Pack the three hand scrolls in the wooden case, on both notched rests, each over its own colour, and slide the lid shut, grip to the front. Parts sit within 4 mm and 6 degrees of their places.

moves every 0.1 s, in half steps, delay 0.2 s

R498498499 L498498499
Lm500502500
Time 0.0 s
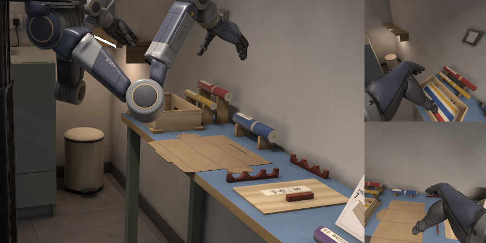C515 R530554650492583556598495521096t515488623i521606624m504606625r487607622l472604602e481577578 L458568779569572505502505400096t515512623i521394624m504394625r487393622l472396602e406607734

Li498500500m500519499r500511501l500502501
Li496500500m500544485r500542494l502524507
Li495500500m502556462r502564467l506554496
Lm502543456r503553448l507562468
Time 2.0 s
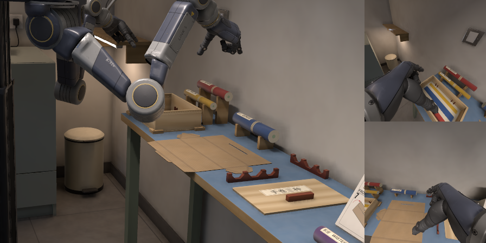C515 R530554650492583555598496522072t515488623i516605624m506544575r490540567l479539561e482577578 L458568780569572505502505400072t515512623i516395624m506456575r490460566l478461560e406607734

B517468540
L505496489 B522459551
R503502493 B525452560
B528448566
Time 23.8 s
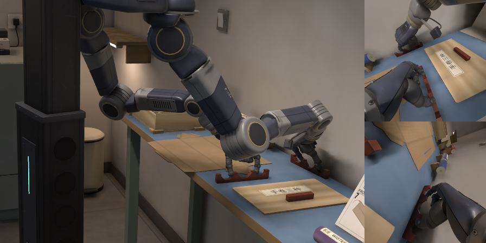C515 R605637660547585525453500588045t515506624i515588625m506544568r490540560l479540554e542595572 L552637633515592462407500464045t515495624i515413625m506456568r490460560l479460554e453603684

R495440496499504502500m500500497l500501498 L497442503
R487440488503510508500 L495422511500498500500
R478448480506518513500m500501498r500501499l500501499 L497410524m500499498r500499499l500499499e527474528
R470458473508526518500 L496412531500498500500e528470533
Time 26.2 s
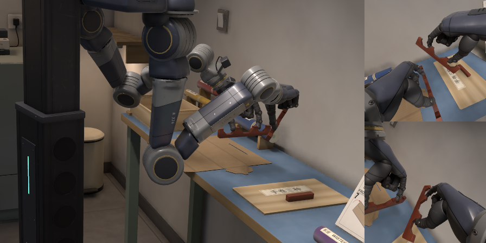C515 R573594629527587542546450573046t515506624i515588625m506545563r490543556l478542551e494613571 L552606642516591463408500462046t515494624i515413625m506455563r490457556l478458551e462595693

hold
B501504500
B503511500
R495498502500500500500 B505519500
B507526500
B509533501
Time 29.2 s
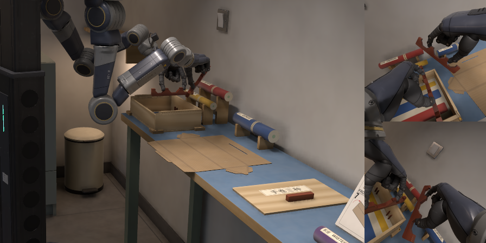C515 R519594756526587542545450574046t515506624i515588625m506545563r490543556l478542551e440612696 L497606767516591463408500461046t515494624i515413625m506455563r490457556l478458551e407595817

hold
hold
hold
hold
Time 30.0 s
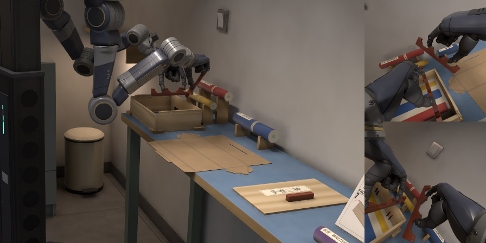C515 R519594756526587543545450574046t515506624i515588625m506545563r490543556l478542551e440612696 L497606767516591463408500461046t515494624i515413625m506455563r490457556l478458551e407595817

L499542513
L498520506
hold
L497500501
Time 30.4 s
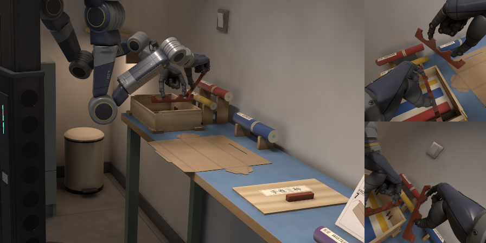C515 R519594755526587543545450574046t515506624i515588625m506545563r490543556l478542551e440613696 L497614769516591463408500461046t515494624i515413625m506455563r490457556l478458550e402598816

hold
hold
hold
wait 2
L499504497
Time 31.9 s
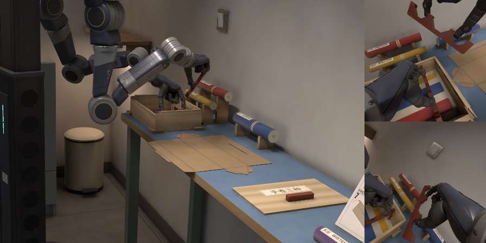C515 R519594755526587543545450574046t515506624i515588625m506545563r490543556l478542551e440612696 L498629769516591463408500461046t515494624i515413625m506455563r490457556l478458550e396602812

L497518501e493504497
L498508499e498502499
hold
hold
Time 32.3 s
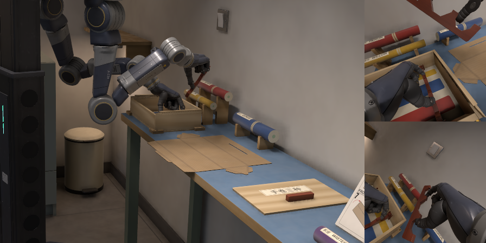C515 R519595755526587543545450574046t515506624i515588625m506545563r490543556l478542551e440613696 L497636769516591463408500461046t515494624i514413625m506455563r490457556l478458550e394604811

Lt501482499i502517499
Lt500494500i500506500
Lt500501500i500499500
Lt500502500i500498500
Lt500503500i500497500
Lt500504500i500496500
hold
Lm500500502r500501501l500501501
Lm500501505r500501502l501503503
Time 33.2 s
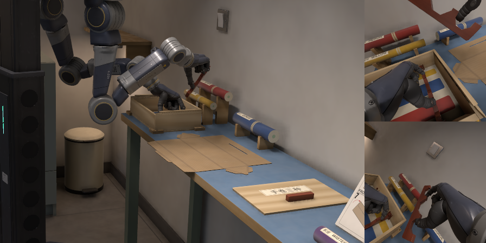C515 R519594755526587543545450574046t515506624i515588625m506545563r490543556l478542551e440613696 L498636769516591463408500461053t515499624i515408625m506455563r490457556l478458550e394604811

R494500504498494499500 L498490499m500500506r500502506l500501504
R490502509496486498500 L498476499m500500506r500501504l500501503
R486504514493478495500 L497448501m500500506r500503504l501500506
R483504521491470494500 L497422503501498498500t500495500i500504500m500501505r500501506e521482522
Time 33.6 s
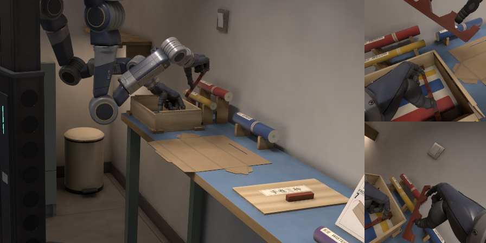C515 R518595756525587543543451576046t515506624i515588625m506545563r490543556l478542551e441613696 L497635769516591463408500461054t515500624i515407625m506456568r490459559l478460554e394604811

R481506525491466494500 L486418518503498497500t500488500i500512500l501501504
R479506524491464494500 L471428536508500497500t500488500
R477504525491464494500 L454448559514500493500t500488500i500512500m500500501
R479504526492466493500 L442464578517500490500t500498500i501502500e431514506
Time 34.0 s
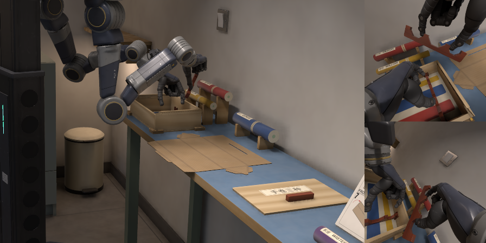C515 R515596761519589542522455586046t515506624i515588625m506545563r490543556l478542551e448612693 L496619772518592465409503460043t515493624i515414625m506457574r490460566l479461559e397601814

R479506526492466493500 L437472587519500490500t500491499i501509499m500500498r500500498l500499499e418516499
R479506524492466493500 L437474587519500490500t500498500i500503500m500499500r499500500l500500501e418516489
R479506524493464491500 L438474585520500489500t500497500m500500501l500500501e420516479
R480506522495464491500 L438472585520498489500t500496500i500505500m500500501l500500501e424512476
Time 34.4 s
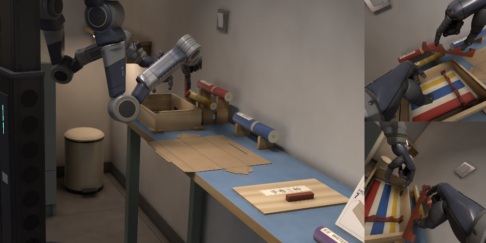C515 R510598767512591540495460592046t515506624i515588625m506545563r490543556l478542551e458610690 L484611790525594477409515461029t515484624i515424625m506456573r490460565l479461559e383603816

R480506522495466491500 L437472587519498490500t500499500i500499500
R479506524496466490500 L437474587519500490500i500499500
R479506524498466488500 L437474587519500490500e428488492
R480506522498466488500 L437474587519498490500e425478504
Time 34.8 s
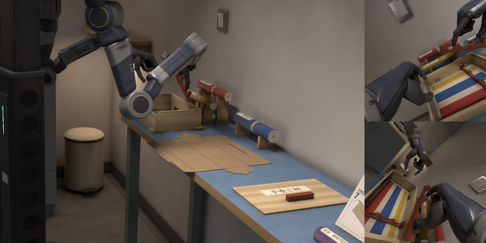C515 R506600772508592538468466588046t515506624i515588625m506545563r490543556l478542551e468607689 L471605810534594491412529463025t515481624i515426625m506456574r490460566l478461560e366606810

R478506521497466490500 L437474587519498490500e422470507
R478506523497464490500 L437474587519498490500e422466507
R480506522500464489500 L442476580519498490500
R480506522500466489500 L448480570516500492500
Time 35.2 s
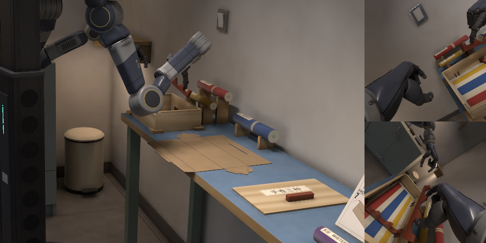C515 R502601778505592538443471577046t515506624i515588625m506545563r490543556l478542551e476603690 L458599830542591505415541468027t515482624i515424625m506456574r490460566l478461560e349602809

R481506520502466490500 L462484551511500494500
R481506520502466490500 L476488533508498497500
R483506521503466488500 L487494516505498498500
R483506521505466489500 L493498506
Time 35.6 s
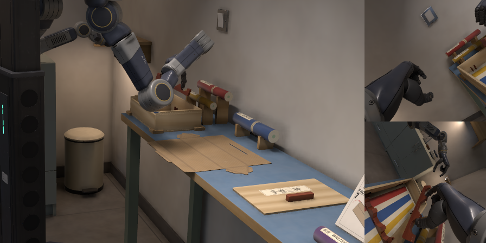C515 R497603783502592540422477558046t515506624i515588625m506545563r490543556l478542551e483599694 L449595844547587515417549472027t515482624i515424625m506456574r490460566l478461560e335594810

R481506520504466491500
R481506520506466491500e527476524
R481506520506464490500
R481506520506464490500
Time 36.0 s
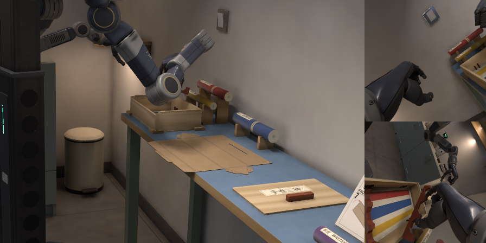C515 R493604788498591542408483534046t515506624i515588625m506545563r490543556l478542551e489595700 L447594846547587516418550472027t515482624i515424625m506456574r490460566l478461560e333593810

R481506520507466492500
R483506521507466492500
R484506519507466492500
R482506518509466493500
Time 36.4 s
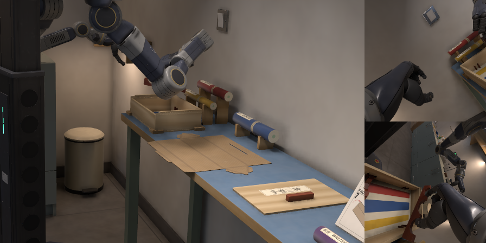C515 R489606794493589545401488507046t515506624i515588625m506545563r490543556l478542551e493590706 L447595846547587516418550472027t515482624i515424625m506456574r490460566l478461560e333593810

R482508518509468495500
R484508517507470494500
R488506514507474494500
R488508513506476496500
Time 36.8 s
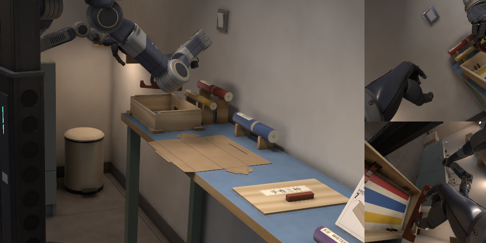C515 R486608798485586548402494481046t515506624i515588625m506545563r490543556l478542551e496586713 L447594846547587516418550472027t515482624i515424625m506456574r490460566l478461560e333593810

R488516513506478496500
R488524513506480496500
R493522506503488497500
R498516499
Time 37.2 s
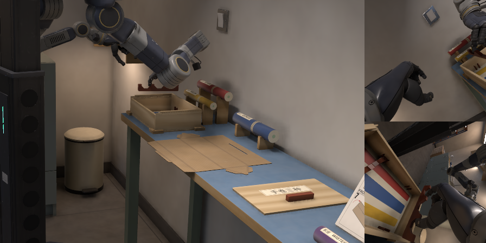C515 R483611802479585549407498463046t515506624i515588625m506545563r490543556l478542551e496583720 L447594846547587516418550472027t515482624i515424625m506456574r490460566l478461560e333593810

R499510497
R499504497500500500500
hold
hold
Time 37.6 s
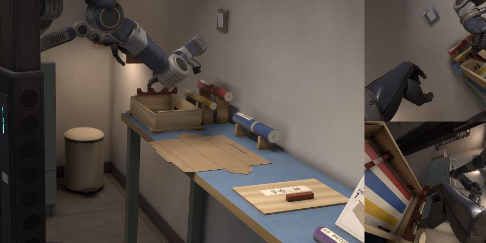C515 R482614803478585549408499460046t515506624i515588625m506545563r490543556l478542551e496583721 L447594846547587516418550472027t515482624i515424625m506456574r490460566l478461560e333593810

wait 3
R502500494 L502498494
hold
hold
R499498497
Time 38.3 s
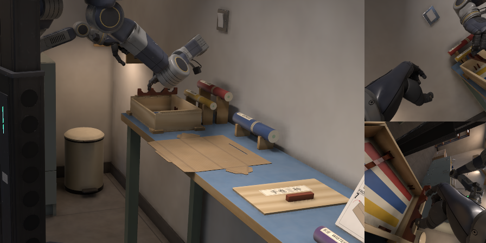C515 R483615802478585548408499460046t515506624i515588625m506545563r490543556l478542551e496583721 L448594846547587516418550472027t515482624i515424625m506456574r490460566l478461560e333594810

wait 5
R502504496
R502512494501500498500
R500524496e500502496
R499536497
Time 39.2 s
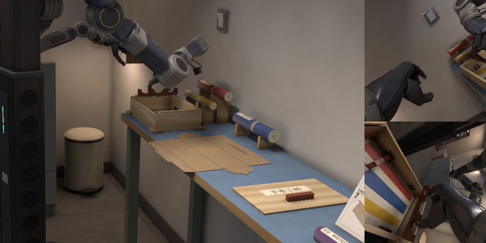C515 R483615802478585548408500460046t515506624i515588625m506545563r490543556l478542551e496583721 L448594846547587516418550472027t515482624i515424625m506456574r490460566l478461560e334594810

R499548497
R499554497
R499550497
R499542497
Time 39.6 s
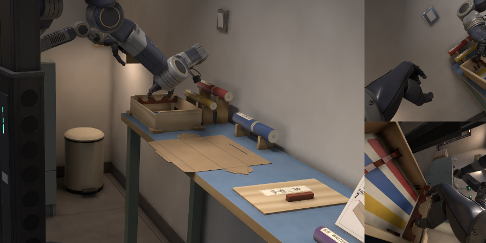C515 R483625802479585549409500460046t515506624i515588625m506545563r490543556l478542551e494585720 L448594846547587516418550472027t515482624i515424625m506456574r490460566l478461560e334594810

R499536497
R499530497
R499518497
R501508498
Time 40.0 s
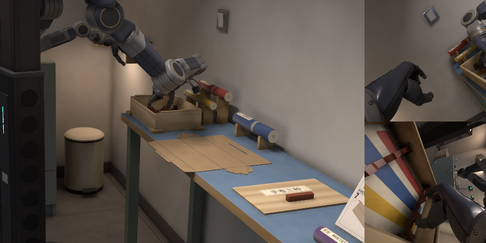C515 R483634802479585549409500460046t515506624i515588625m506545563r490543556l478542551e492587720 L448594846547587516418550472027t515482624i515424625m506456574r490460566l478461560e334594810

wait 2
Rt501518499i501482499 L499500497
Rt500506500i500494500
Rt500499500i500501500
Rt500498500i500502500
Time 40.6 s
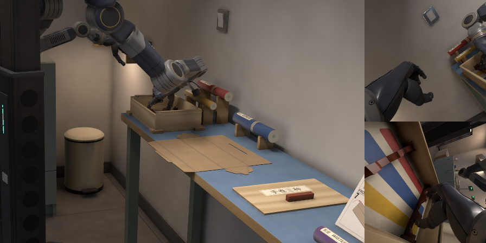C515 R483636802479585549409500460047t514505624i514589625m506545563r490543556l478542551e491588721 L448595846547587516418550472027t515482624i515424625m506456574r490460566l478461560e333594810

Rt500497500i500503500
Rt500496500i500503500
Ri500503500
Rm500499504r500498504l501498502
Ri501501500m500499506l500499503
R499490497r500498507l501498506
R499480497t501499500m500500506l500500504
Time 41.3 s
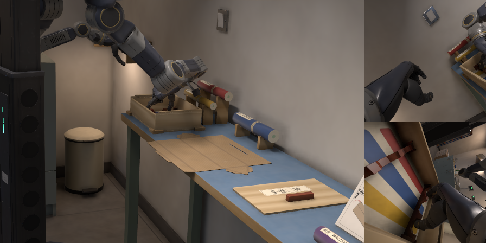C515 R483636802479585549408500460054t514501624i514594625m506544564r490542557l478541552e491588721 L448595846547587516418550472027t515482624i515424625m506456574r490460566l478461560e333594810

R499454497m500500506r500500504l500500502
R499432497t501504500i500495500m500500505r500500504l501499504e519482497
R505426493499506502500t500505500i500494500m500500503l501499503
R512432486497514503500i500494500 L502498496
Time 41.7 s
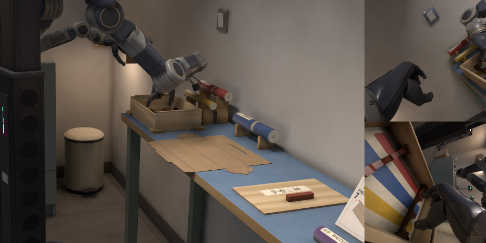C515 R483629802479585549408500460054t515500624i515594625m506544572r490541563l478540556e492587720 L448595846547587516418550472027t515482624i515424625m506456574r490460566l478461560e333594810

R517452479496522505500t500505500i500494500 L513492488
R521472476495526507500t500505500i500496500 L529486475
R524484473495530507500t500502500i500497500 L555478455500498500500
R527486470493534506500t500509500i500490500m500500498r500500498l500500499 L575472442
